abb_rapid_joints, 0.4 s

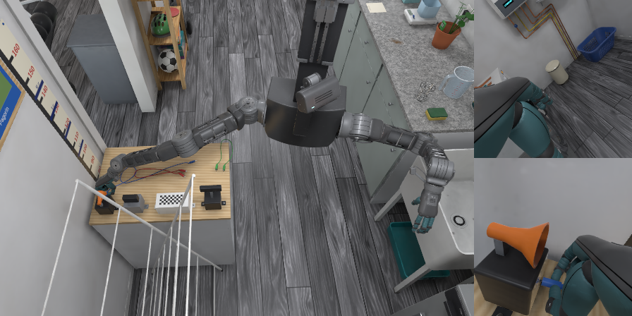R joints 86 43 125 41 -78 -33 -19, 447 -892 30, 36 7 -93, 21 -98 0, 0, tips 15 36 106, 19 56 108, 6 45 62, -10 43 56. L joints -30 67 64 124 80 -91 13, 384 492 285, 0 0 -100, -100 0 0, 96, tips 15 12 123, 21 -106 124, 4 -106 125, -13 -107 122. Torso joints 311. Base. Camera 1053 -48 1524, -54 -14 -83, -22 98 -2
T_ROB_R: MoveAbsJ [86.1,43.0,125.3,41.2,-78.2,-33.5,-19.5], vmax, fine, tool0;
T_ROB_R: g_MoveTo 0.0;
T_ROB_R: Set_thumb [14.9,36.3,105.9];
T_ROB_R: Set_index [18.9,55.9,108.1];
T_ROB_R: Set_middle [6.3,44.8,62.4];
T_ROB_R: Set_ring [-10.1,42.7,55.5];
T_ROB_L: MoveAbsJ [-29.9,67.1,63.7,124.1,80.1,-90.9,13.1], vmax, fine, tool0;
T_ROB_L: g_MoveTo 96.0;
T_ROB_L: Set_thumb [15.0,12.0,123.1];
T_ROB_L: Set_index [21.1,-105.6,124.2];
T_ROB_L: Set_middle [4.0,-106.2,125.3];
T_ROB_L: Set_ring [-12.6,-106.9,121.5];
Set_torso [310.7];
Set_base [0.0,0.0,0.0];

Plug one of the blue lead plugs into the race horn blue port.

T_ROB_R: MoveAbsJ [86.1,41.4,123.6,43.0,-79.7,-32.4,-16.1], vmax, fine, tool0;
T_ROB_R: g_MoveTo 12.3;
T_ROB_R: Set_thumb [15.8,25.7,106.9];
T_ROB_R: Set_index [17.5,67.1,107.2];
T_ROB_R: Set_middle [6.3,43.8,67.4];
T_ROB_R: Set_ring [-10.1,40.7,59.5];
T_ROB_L: MoveAbsJ [-29.9,67.2,63.7,124.0,80.1,-90.9,13.1], vmax, fine, tool0;
